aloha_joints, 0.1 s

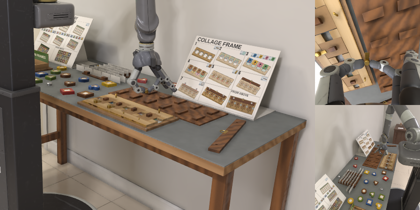R joints 52 49 2 125 -9 3 -17, 334 -310 69, 6 -3 -100, 90 -44 6, 12, tips 0 -20 157, 30 111 168, 0 15 160, -30 113 167. Torso joints 923. Base. Camera -941 -1239 539, 78 54 -32, 58 -81 6
[0.905, 0.858, 0.043, 2.182, -0.157, 0.054, -0.293, 0.08, 0.000, -0.020, 0.157, 0.030, 0.111, 0.168, 0.000, 0.015, 0.160, -0.030, 0.113, 0.167, 0.923, 0.000, 0.000, 0.000]

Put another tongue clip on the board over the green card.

[1.021, 0.854, 0.019, 2.203, -0.049, 0.029, -0.187, 0.00, 0.000, -0.018, 0.156, 0.030, 0.114, 0.166, 0.000, 0.012, 0.158, -0.030, 0.113, 0.167, 0.923, 0.000, 0.000, 0.000]
